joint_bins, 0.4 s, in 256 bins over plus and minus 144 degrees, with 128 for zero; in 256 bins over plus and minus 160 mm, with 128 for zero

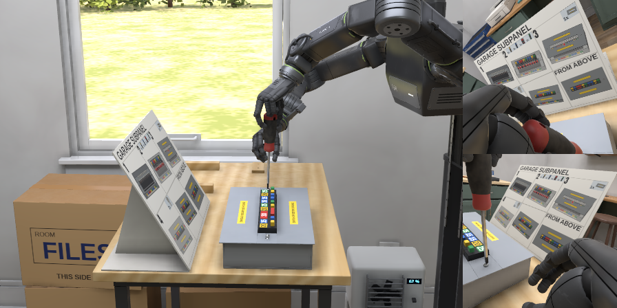R joints 62 41 -85 109 35 -32 79, 511 9 114, -3 59 -80, 94 28 17, 18, tips 13 24 104, 20 54 105, 5 55 105, -8 34 56, -18 33 50. L joints 125 33 -127 113 71 -67 100, 538 140 245, 0 0 -100, -95 -30 0, 26, tips 12 -20 105, 20 -58 106, 4 -58 105, -8 -36 47, -18 -35 43. Torso joints 750. Base. Camera 861 1698 619, -14 -95 -27, -99 15 -1

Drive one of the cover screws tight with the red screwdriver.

128 128 128 128 128 128 128 57 128 128 128 128 128 128 128 128 128 128 128 128 128 128 128 125 136 130 127 131 141 98 35 128 128 128 128 128 128 128 128 128 128 128 128 128 128 128 128 128 128 128
